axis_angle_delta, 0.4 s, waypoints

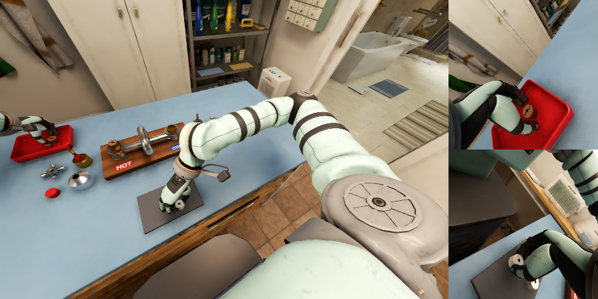R 305 -28 45, 0 0 -100, -26 97 0, 18, tips 13 24 104, 20 55 105, 5 54 105. L 736 285 25, -1 0 -100, -98 17 1, 39, tips 13 -14 105, 20 -65 105, 6 -65 105. Base. Camera 148 -41 467, 49 -36 -79, -49 -87 8

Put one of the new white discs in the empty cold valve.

right position: 9.5 -2.4 4.9; rotation: -0.01 0.00 -1.00 27.3; gripper: 0.3; thumb: 0.0 0.7 -0.2; index: 0.0 -0.3 -0.1; middle: 0.0 -0.4 -0.2
left position: -1.4 -1.7 5.1; rotation: 0.00 0.00 -1.00 1.5; gripper: 3.9; thumb: 0.0 0.0 0.0; index: 0.0 0.0 0.0; middle: 0.0 0.0 0.0
